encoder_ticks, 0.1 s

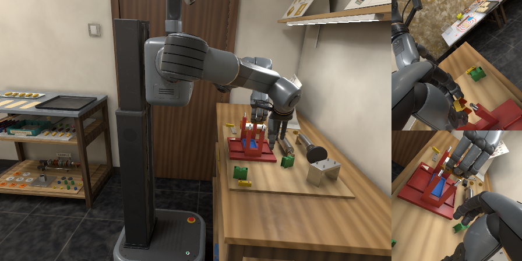R joints 44 99 -52 133 115 -44 -40, 439 -214 923, 1 1 -100, 26 97 1, 71, tips 17 3 124, 28 90 125, 6 90 125, -17 90 121. L joints 42 36 -44 129 71 -81 -9, 396 -54 951, -1 1 -100, 4 100 1, 18, tips 17 -29 123, 25 -65 124, 6 -64 124, -14 -63 121. Torso joints 625. Base. Camera 200 -1069 1283, -4 93 -37, 100 6 4
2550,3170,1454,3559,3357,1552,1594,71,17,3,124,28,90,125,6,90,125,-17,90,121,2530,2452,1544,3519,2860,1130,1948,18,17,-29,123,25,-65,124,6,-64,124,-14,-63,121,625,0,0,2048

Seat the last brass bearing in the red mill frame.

2550,3170,1454,3559,3357,1552,1594,71,17,3,124,28,89,125,6,90,125,-17,91,121,2527,2449,1539,3517,2855,1141,1932,3,18,-43,119,24,-59,122,6,-59,123,-14,-60,120,625,0,0,2048
